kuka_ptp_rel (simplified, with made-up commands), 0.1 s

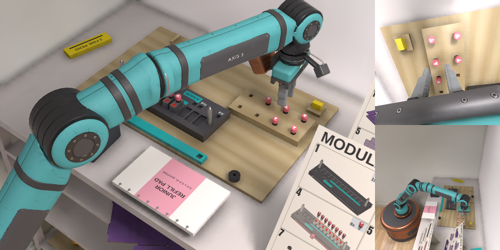R joints 23 34 58 0 88 -114, 907 -368 904, 0 0 -100, -100 0 0, 30. Camera -62 -721 1820, 59 39 -71, 55 -84 -1

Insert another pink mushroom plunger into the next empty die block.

PTP_REL {A1 0.03, A2 0.08, A3 -0.01, A4 0.00, A5 -0.07, A6 -0.03}
